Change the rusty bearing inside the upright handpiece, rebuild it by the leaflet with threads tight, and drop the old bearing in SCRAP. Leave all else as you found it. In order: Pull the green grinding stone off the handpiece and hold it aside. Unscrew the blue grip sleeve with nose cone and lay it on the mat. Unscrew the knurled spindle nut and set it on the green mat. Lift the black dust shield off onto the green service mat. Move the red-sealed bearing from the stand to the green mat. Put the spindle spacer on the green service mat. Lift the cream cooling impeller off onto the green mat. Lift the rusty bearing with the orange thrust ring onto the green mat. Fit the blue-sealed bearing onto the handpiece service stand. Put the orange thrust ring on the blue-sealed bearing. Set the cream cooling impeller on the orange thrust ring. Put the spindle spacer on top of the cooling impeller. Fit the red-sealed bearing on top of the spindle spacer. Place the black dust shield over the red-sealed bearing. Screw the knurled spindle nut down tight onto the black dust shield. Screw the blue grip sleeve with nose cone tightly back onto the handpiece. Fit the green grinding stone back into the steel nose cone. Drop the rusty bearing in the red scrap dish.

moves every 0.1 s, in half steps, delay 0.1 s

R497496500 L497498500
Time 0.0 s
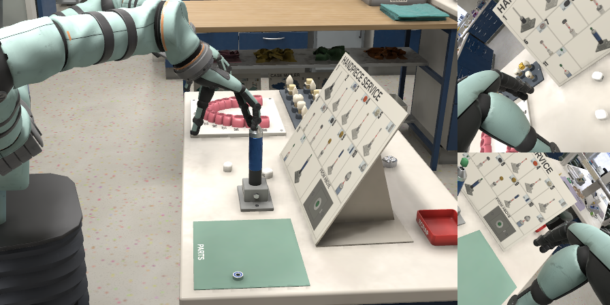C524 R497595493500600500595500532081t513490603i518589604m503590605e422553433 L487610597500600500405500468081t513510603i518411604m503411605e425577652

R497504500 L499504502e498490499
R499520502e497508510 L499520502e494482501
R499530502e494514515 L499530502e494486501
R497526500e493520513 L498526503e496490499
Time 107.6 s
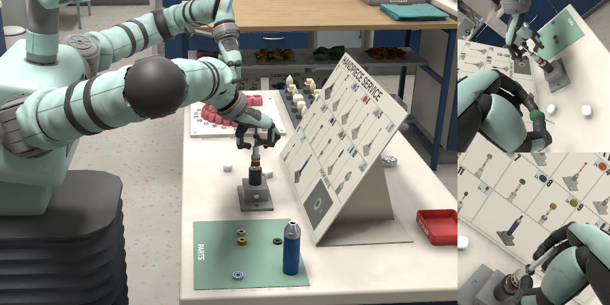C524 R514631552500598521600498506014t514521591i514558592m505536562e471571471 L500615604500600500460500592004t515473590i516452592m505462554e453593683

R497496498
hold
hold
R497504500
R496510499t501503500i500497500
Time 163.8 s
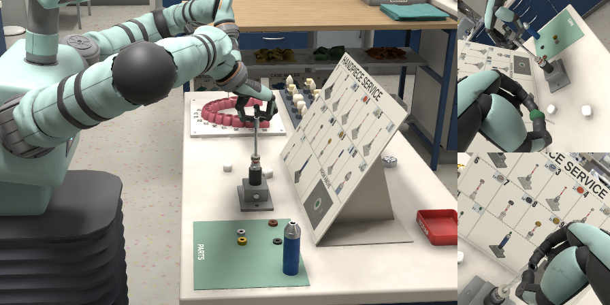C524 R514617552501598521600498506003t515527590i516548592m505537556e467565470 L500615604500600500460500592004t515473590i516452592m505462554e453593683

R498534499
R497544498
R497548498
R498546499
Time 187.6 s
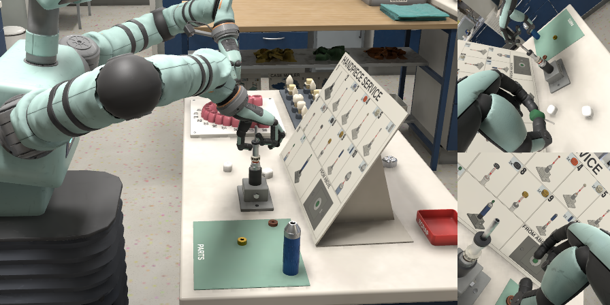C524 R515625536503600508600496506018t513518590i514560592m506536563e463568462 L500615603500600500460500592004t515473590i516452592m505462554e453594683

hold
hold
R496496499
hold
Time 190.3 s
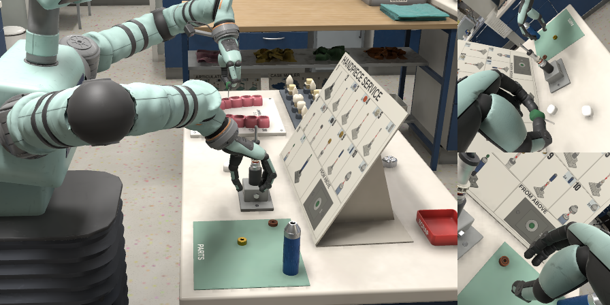C524 R509638518502600504600498506029t513519604i520560605m505561605e452575449 L500615604500600500460500592004t515473590i516452592m505462554e453594683

R486528461497500500500t501507499i499495499m500496499e478508482
R486530461494500501500t500501500i500498500m500499500
R487534466i500501500m500499500
R490538476i500502500
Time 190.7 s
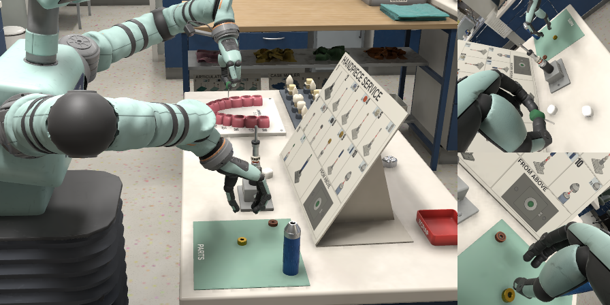C524 R506646509501600501600499506022t513523604i520556605m505558605e448577445 L500615603500600500460500592004t515473590i516452592m505462554e453593683

R493540485
R496536495
R498520499
hold
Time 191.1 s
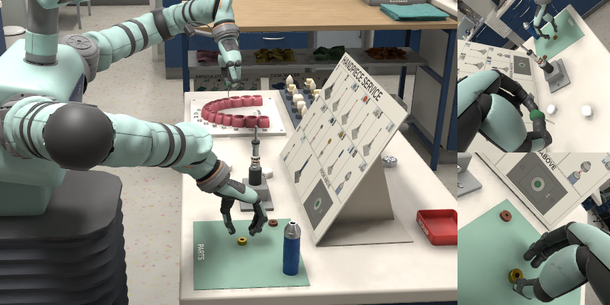C524 R505654507500600501600500506025t513521604i520558605m505558605e448580445 L500615603500600500460500592004t515473590i516452592m505462554e453593682

hold
R497498500
R497504500499500502500
R497510500
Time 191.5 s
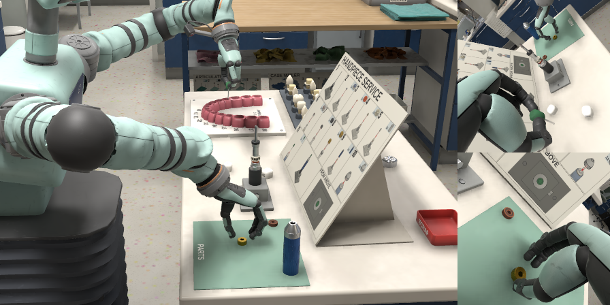C524 R505655507500600500600500506025t513521604i520558605m505558605e449580445 L500615603500600500460500592004t515473590i516452592m505462554e453593682

R500512500
R498510499
R497504500
hold
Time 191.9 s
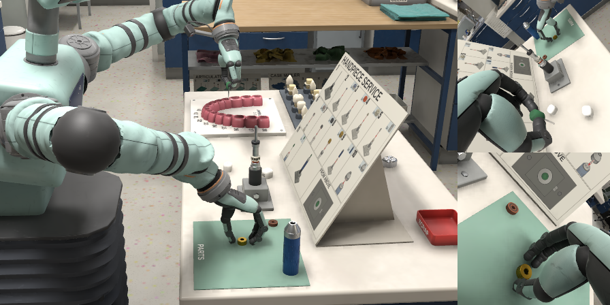C524 R505658506500600500600500506025t513521604i520558605m505558605e450581445 L500615603500600500460500592004t515473590i516452592m505462554e453593682

hold
Rt500503500i500498500m500497500
Rt500505500i500496500m500495500
Rt500505500m500495500
Rt500505500i500496500m500495500
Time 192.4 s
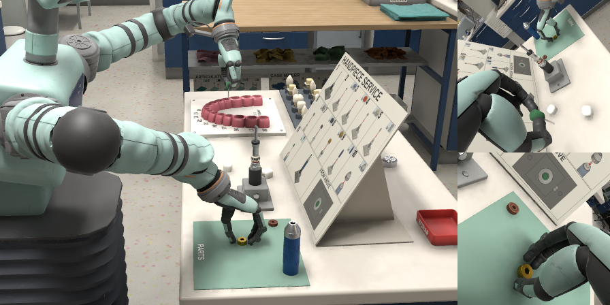C524 R505658507500600500600500506018t513524605i520555605m505554605e450581445 L500615604500600500460500592004t515473590i516452592m505462554e453593682

Rt500505500i500496500m500495500
Rt500505500i500496500m500495500
Rt500501500i500496501m500500499
Ri500496500m500501499
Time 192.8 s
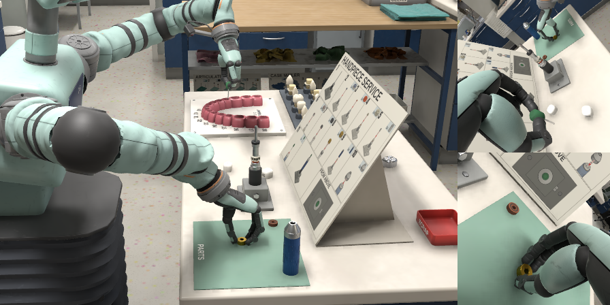C524 R505658507500600500600500506013t513525605i520551606m505551606e450581445 L500615604500600500460500592004t515473590i516452592m505462554e453593682

Rt500505499i500500499m500497499
Rt501510498i500499499m500495499
Rt501513497i499498499m500494499
Rt501512497i499496499
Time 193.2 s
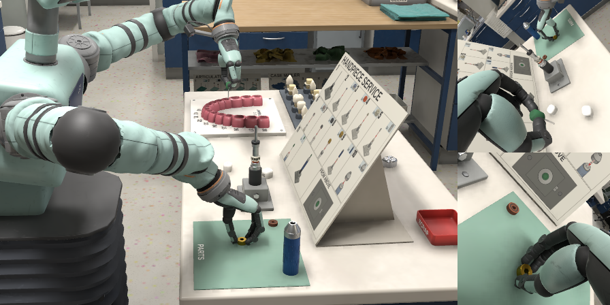C524 R505658507500600500600500506012t513527605i520552605m506551606e450581445 L500615603500600500460500592004t515473590i516452592m505462554e453593682

Rt501510497
hold
hold
R498490499
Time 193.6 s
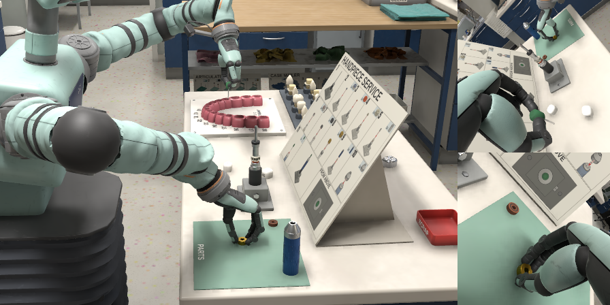C524 R505658507500600500600500506011t513527605i520551605m506551606e450581445 L500615604500600500460500592004t515473590i516452592m505462554e453593682

R497478500
R499462502
R499448504498498499500
R500436520498494499500t500509497m499494497
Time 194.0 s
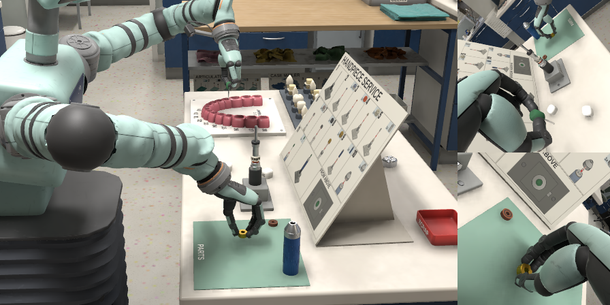C524 R506650507500600500600500506011t513527605i520551605m506551606e447579445 L500615603500600500460500592004t515473590i516452592m505462554e453593682

R503426537500488500500
R508424555500482500500e519466526
R509424566500478500500
R510424569500478500500
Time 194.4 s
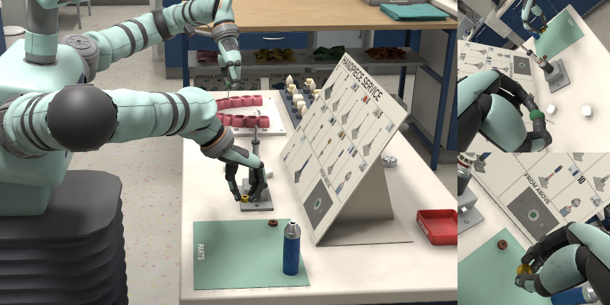C524 R507635518500600499598500519011t513527605i520551605m505550605e450572449 L500615603500600500460500592004t515473590i516452592m505462554e453593682

R510426569500478500500
R508426567500478500500
R508428567502478501500
R510436571503478500500
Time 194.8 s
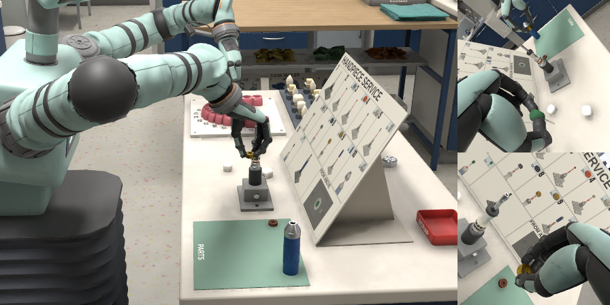C524 R510619533499600499594501535011t513527605i520551605m505550605e456565458 L500615604500600500460500592004t515473590i516452592m505462554e453593682

R512448573501482498500
R510470571
R509490566
R506504546e525492540
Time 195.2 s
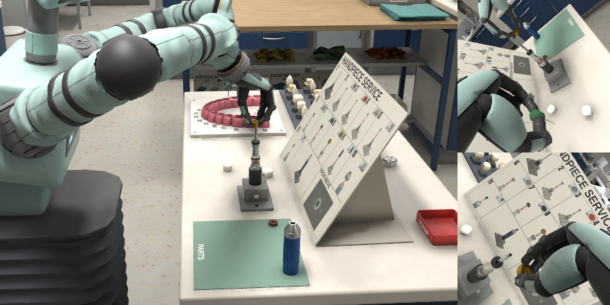C524 R513612549500600499591501542011t513527605i520551605m505550605e464561469 L500615604500600500460500592004t515473590i516452592m505462554e453593682

R501510526501498498500t499509498
hold
hold
R497498498
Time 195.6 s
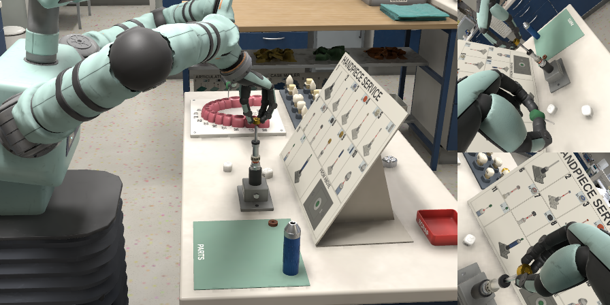C524 R513614552500600500590500543011t512527605i520551605m505550605e466561472 L500615604500600500460500592004t515473590i516452592m505462554e453593683

hold
hold
R498502499
R497506498
R497506498
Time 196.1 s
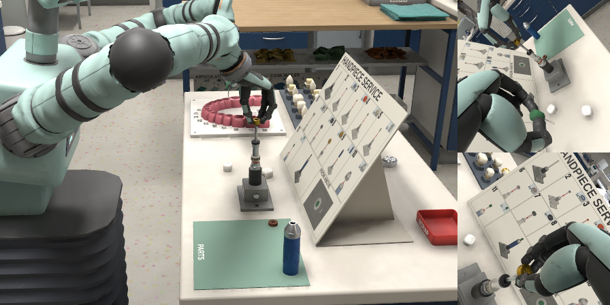C524 R513615552500600500590500543011t512527605i520551605m505550605e466561472 L500615604500600500460500592004t515473590i516452592m505462554e453593683

R497504498
R498502499
hold
hold
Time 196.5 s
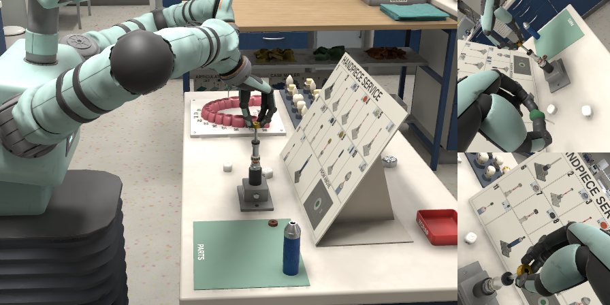C524 R513616552500600500590500543011t512527605i520551605m505550605e466562472 L500615604500600500460500592004t515473590i516452592m505462554e453593683

hold
R498506499t500514496i499494498m500493497
R498516499t500515495m500492497
R497522500i499493498
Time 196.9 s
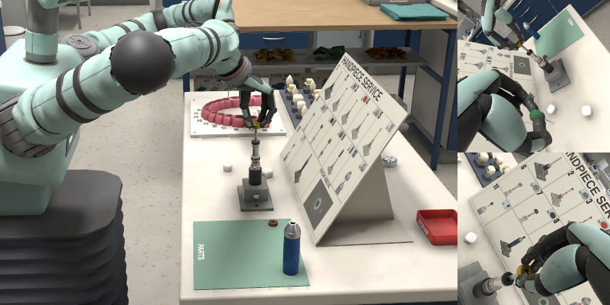C524 R513617552500600500590500543011t512527605i520551605m505550605e467562472 L500615604500600500460500592004t515473590i516452592m505462554e453593683

R497524500
R498520499m500491496
R498512499t501515495i499494498
hold
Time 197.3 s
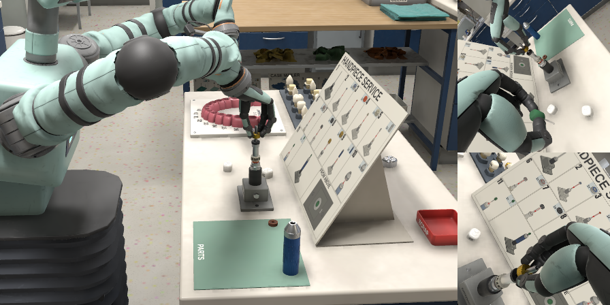C524 R513622552500600500590500543010t512527605i520550605m505550605e468564472 L500615604500600500460500592004t515473590i516452592m505462554e453593683

hold
hold
R498498499500522500500
R498498499500548500500
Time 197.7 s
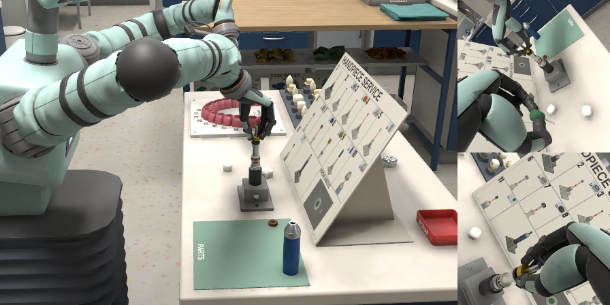C524 R513623552500600500591500541010t512527605i520550605m505550605e469564473 L500615604500600500460500592004t515473590i516452592m505462554e453593683

R497498500500574500500
R497498500500592500500
R499498502498602499500
R498498499498604499500
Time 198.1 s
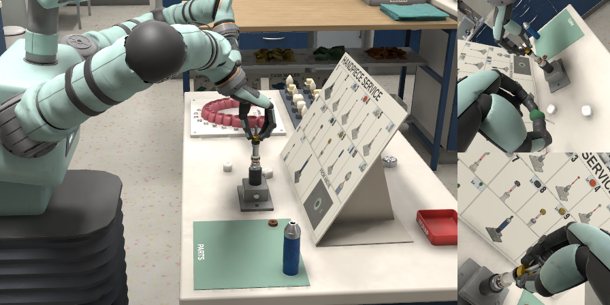C524 R513623552500600500599500483010t512527605i520550605m505550605e472557489 L500615604500600500460500592004t515473590i516452592m505462554e453593682

R498498499500604500500
R498498499500604500500
R498498499497604500500t503515495
R498498499498604499500
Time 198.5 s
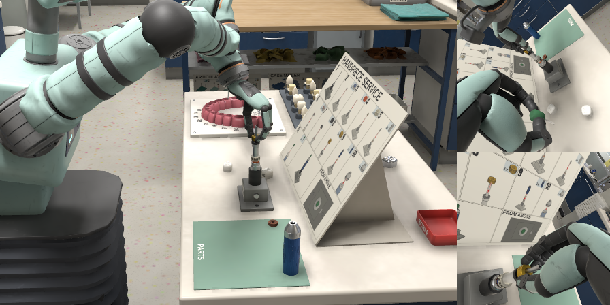C524 R513623552500600500557500418010t511527605i520550605m505550605e474556507 L500615604500600500460500592004t515473590i516452592m505462554e453593682

R498498499500602500500
R498498499500602500500
R498498499500604500500
R498498499500604500500
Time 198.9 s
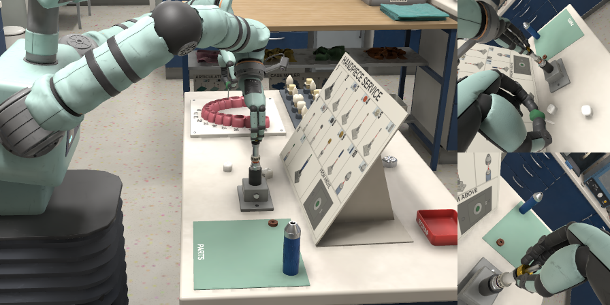C524 R513623552500600499482499402010t512527605i520550605m505550605e476561519 L500615604500600500460500592004t515473590i516452592m505462554e453593682

R498498499500602500500
R497498498501602498500
R497498498501604498500
R498498499502604501500
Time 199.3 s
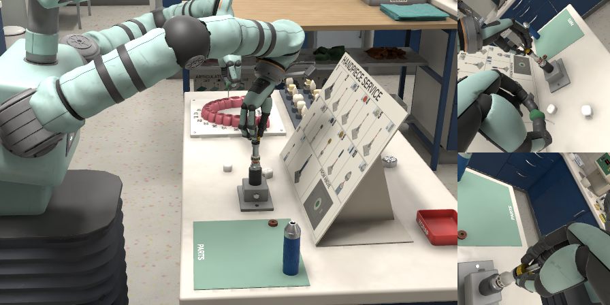C524 R513623552500600499418500443010t513528605i520551605m505550606e481569517 L500615604500600500460500592004t515473590i516452592m505462554e453593683

R497498498502602501500e522546435
R497500498501602498500
R497498498500604500500
R497498498502600501500
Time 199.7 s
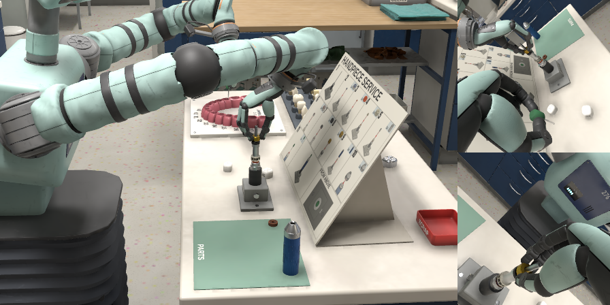C524 R513623552501600499402501518010t514528605i520551605m505550605e484579499 L500615604500600500460500592004t515473590i516452592m505462554e453593683

R497498498503582500500e497540422
R497496498503556500500t500511497i499495498m500493497
R498498499502508501500t500504499i500498499m500498499
R497498500500462500500t500499500i500501500m500501500
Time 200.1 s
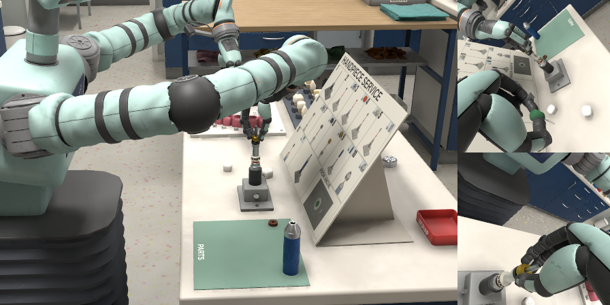C524 R513623552500600500423500563011t513527605i520551605m506550605e483584488 L500615604500600500460500592004t515473590i516452592m505462554e453593683

R497498500498422499500t500499500i500502500m500501500
R498500499500398500500t500498500i500502500m500502500
R498498499500390500500t500498500i500503500m500502500
R496496499500386500500t500495500i500505500m500505500
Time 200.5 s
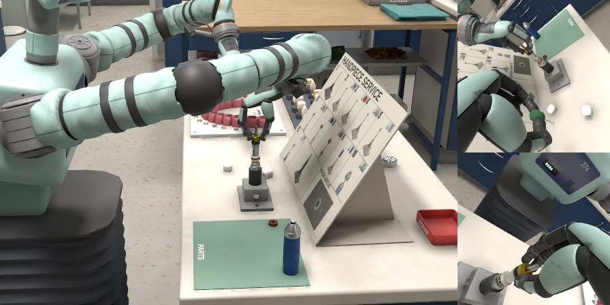C524 R514623552500600500400500507015t513525605i520553605m505552606e484576507 L500615604500600500460500592004t515473590i516452592m505462554e453593683

R496496499501386498500t500497500m500505500
R497498498501386498500i500502500
R496498495500386500500m500501500
R496498495500386500500t499500500i500499500
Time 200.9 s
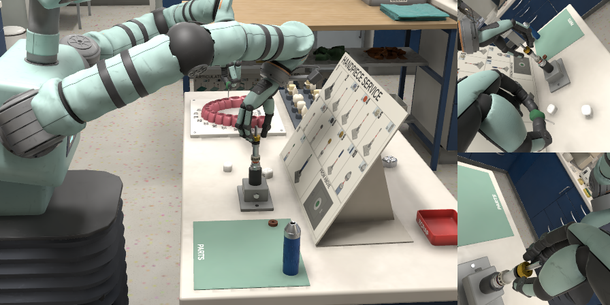C524 R514623552500600500430500429023t513522605i520557605m506557606e478565520 L500615604500600500460500592004t515473590i516452592m505462554e453593683

R497498498500386500500
R497498498500386500500
R497498498500388500500
R497498498501388498500e491480440
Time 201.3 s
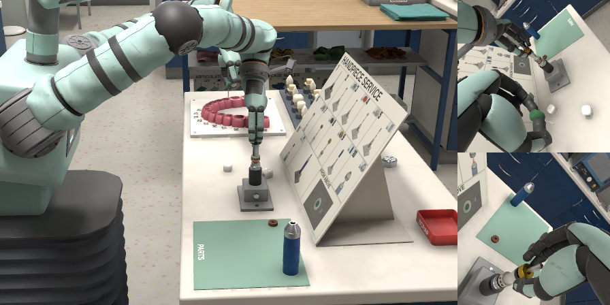C524 R513623552499600499510499400022t512522605i520557605m505557606e474556514 L500615604500600500460500592004t515473590i516452592m505462554e453593682

R498496499503388500500
R498498499502390501500
R497498498500390500500
R497498498502390501500
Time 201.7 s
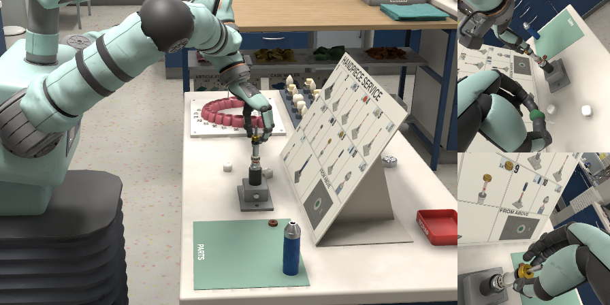C524 R513624552500600499582500443022t512522605i520557605m505557606e471554496 L500615604500600500460500592004t515473590i516452592m505462554e453593683

R497498498502388501500
R500498497502388501500
R500498497502388501500
R500498497503392502500t500505500i500497500m500497500
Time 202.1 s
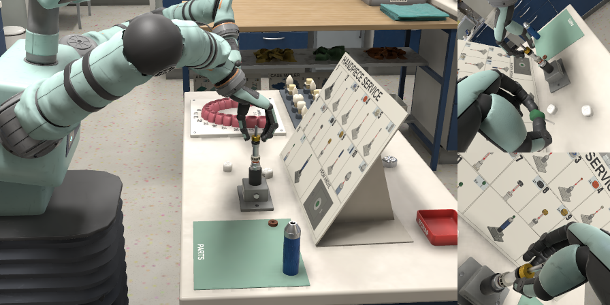C524 R513624552500600498597501525022t512522605i520557605m505557606e468561475 L500615604500600500460500592004t515473590i516452592m505462554e453593683

R500498497504412501500t500507500i500495500m500494500
R501498498504438501500i500495500
R501496498502468501500t500506500i500495500m500494500
Rt500501499i500495500
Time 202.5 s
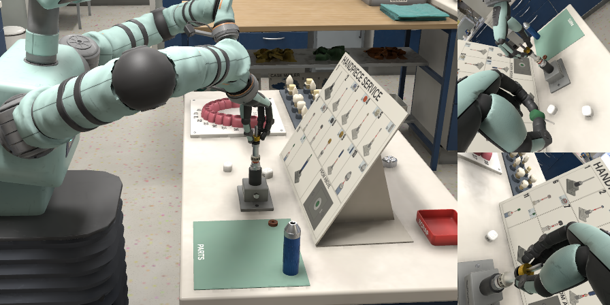C524 R513624552500600500566500575014t513526605i520552605m506552606e467568468 L500615603500600500460500592004t515473590i516452592m505462554e453593683

Rm500499499
Rt500509497i499498499m500497498
R498498499500500500500t500515496i499496498m500495497
Rt501519494i499495497m499493497
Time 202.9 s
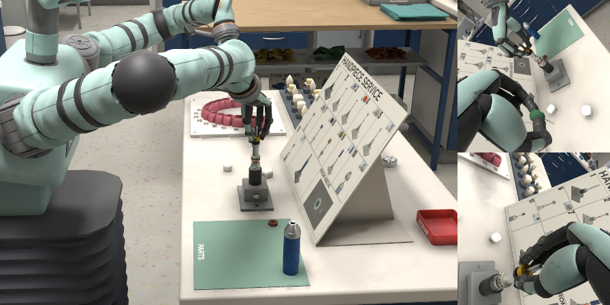C524 R513624552500600500565500576012t513525605i520550606m506550605e467568468 L500615604500600500460500592004t515473590i516452592m505462554e453593683

R498498499500514500500
R497498500500536500500i499494498
R499498502499564502500t500516495
R499498502499592502500
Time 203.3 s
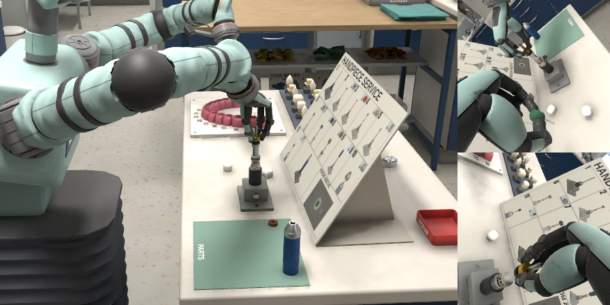C524 R513624552500600500578500562010t513528605i521551605m505550605e467565471 L500615603500600500460500592004t515473590i516452592m505462554e453593682

R500498500498608499500
R500498500498612499500
R500498500498614499500
R498498499498614499500
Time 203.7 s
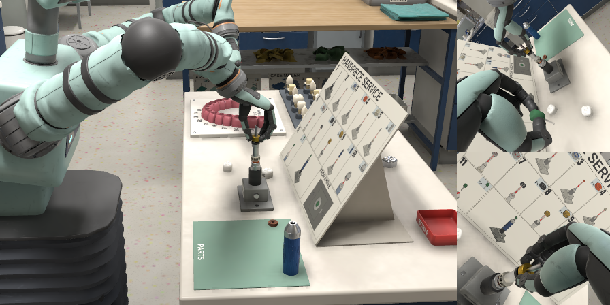C524 R513624552499600500599501487010t512527605i520550605m505550605e471556488 L500615604500600500460500592004t515473590i516452592m505462554e453593682

R498498499498614499500
R500498497498614499500
R498498496498614499500
R497498498499614502500t503517494
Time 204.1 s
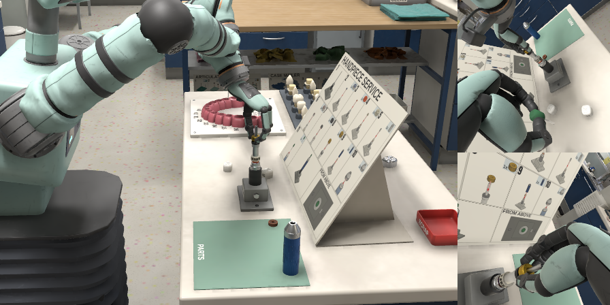C524 R513624552500600500554500416010t511527605i520549605m505550605e473555509 L500615604500600500460500592004t515473590i516452592m505462554e453593682

R497498498499614502500
R497498498500614500500
R497498498500612500500
R497498498500610500500
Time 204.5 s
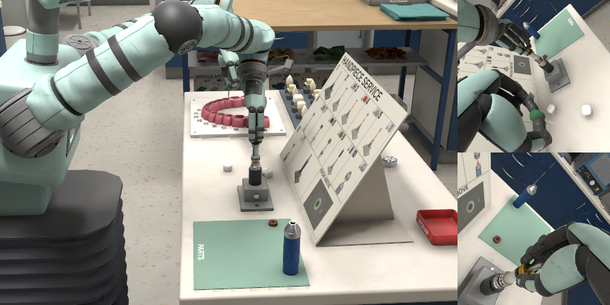C524 R513624552500600500470500405010t512528605i521550605m505551605e476562520 L500615604500600500460500592004t515473590i516452592m505462554e453593682

R497498498500612500500
R497498498500612500500t502515495i498493497e528552471
R495500497500610500500
R495500497500612500500
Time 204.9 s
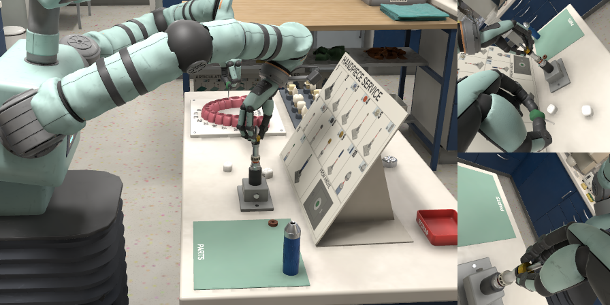C524 R514624552500600500408500460010t513528605i521551605m505551606e482572513 L500615604500600500460500592004t515473590i516452592m505462554e453593683

R495498497500612500500
R495498497500612500500
R496498499500602500500
R496498499500580500500
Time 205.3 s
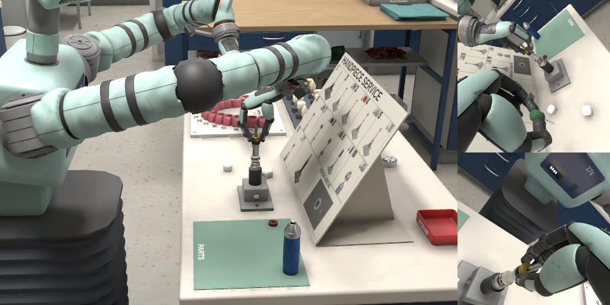C524 R513624552500600500409500542010t513528605i520551605m505551605e484583492 L500615604500600500460500592004t515473590i516452592m505462554e453593683

Rt501508498i499496499m500496499
R497498500500486500500t500501500i500501500m500500501
R497498500500440500500t500499500m500501500
R497498500500408500500t500499500i500502500m500502500
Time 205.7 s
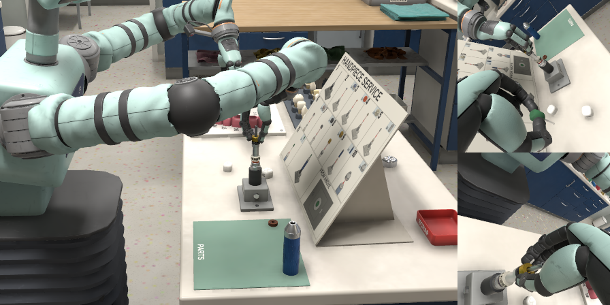C524 R513624551500600500415500553012t513527605i520552605m505551606e484582493 L500615604500600500460500592004t515473590i516452592m505462554e453593683

R497498500500392500500t500498500i500502500m500502499
R497498500498386499500t500497500i500503500m500503500
R496496499498386499500t500495499i500504500m500505499
R494494498498386499500t500497499i500504500m500503499
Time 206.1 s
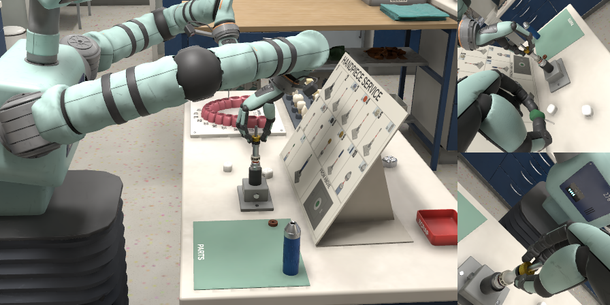C524 R514624552500600501403500475017t513524605i520555605m505554606e482572514 L500615604500600500460500592004t515473590i516452592m505462554e453593683

R495496497498386499500i500502501m501502500
R498496496498386499500
R498496496498386499500i500499500
R498498496500386500500
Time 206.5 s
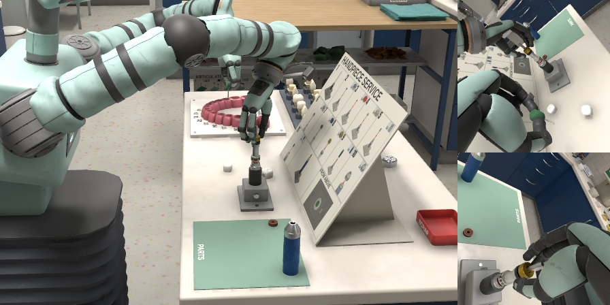C524 R513624552500600500456500410023t513522604i520557606m505557605e476562519 L500615604500600500460500592004t515473590i516452592m505462554e453593682

R497498498500388500500
R497496498501388498500e490476446
R497496498501388498500
R498496499500388500500
